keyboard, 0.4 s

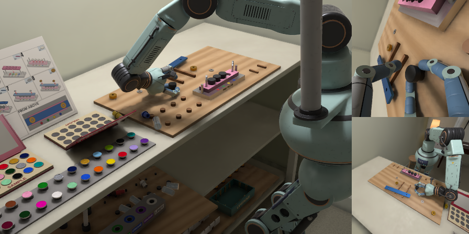R -23 744 1540, 58 44 69, -29 90 -33, 35, tips 0 -26 146, 22 12 147, -22 13 147. Base. Camera 779, -1 50 87, 100 1 0

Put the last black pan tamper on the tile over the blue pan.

> r4 k1 j1 z16 thumb 0 0 -1 index 3 2 0 middle -2 2 -1
